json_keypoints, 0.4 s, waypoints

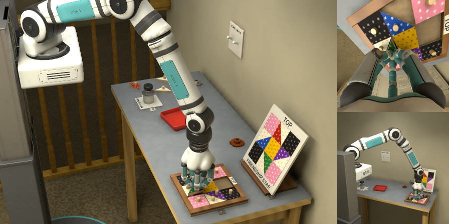R 480 -383 49, 0 0 -100, 29 -96 0, 6, tips 0 -12 146, 10 -3 146, 6 8 146, -7 9 147, -12 -4 146. Base. Camera 112 -1512 1060, 20 83 -53, 97 -24 0
{"arm": {"points": [479.9, -382.9, 169.1, 476.1, -370.5, 49.0, 483.6, -395.6, 49.1], "thumb": [0.0, -11.9, 146.2], "index": [9.8, -3.4, 146.2], "middle": [6.0, 8.3, 146.0], "ring": [-7.0, 8.6, 146.7], "little": [-11.7, -4.0, 146.4]}, "base": [0.0, 0.0, 0.000]}

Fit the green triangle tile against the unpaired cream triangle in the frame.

{"arm": {"points": [480.5, -381.5, 162.1, 477.5, -372.0, 42.1, 483.1, -391.2, 42.1], "thumb": [0.0, -1.3, 139.9], "index": [-6.8, 0.0, 135.4], "middle": [-2.0, -1.8, 139.0], "ring": [2.0, -4.4, 137.7], "little": [3.5, 0.3, 136.6]}, "base": [0.0, 0.2, 0.000]}
